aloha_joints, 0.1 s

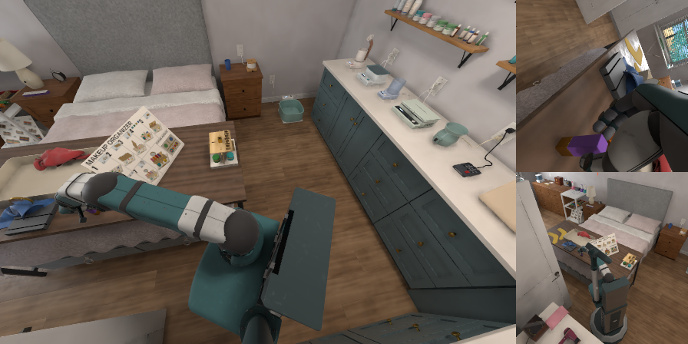R joints -6 71 54 12 -33, 830 78 889, 20 -31 -93, 85 53 0, 30, tips 15 24 125, 21 70 125, 4 70 125. Torso joints 707. Base. Head -70 55. Camera -35 105 1648, 20 -54 -82, -94 -34 0
[-0.108, 1.245, 0.945, 0.215, -0.579, 0.32, 0.015, 0.024, 0.125, 0.021, 0.070, 0.125, 0.004, 0.070, 0.125, 0.707, 0.000, 0.000, 0.000, -1.221, 0.958]

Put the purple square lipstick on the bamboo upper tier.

[-0.108, 1.252, 0.943, 0.210, -0.579, 0.32, 0.015, 0.025, 0.124, 0.021, 0.069, 0.125, 0.004, 0.069, 0.125, 0.707, 0.000, 0.000, 0.000, -1.220, 0.959]
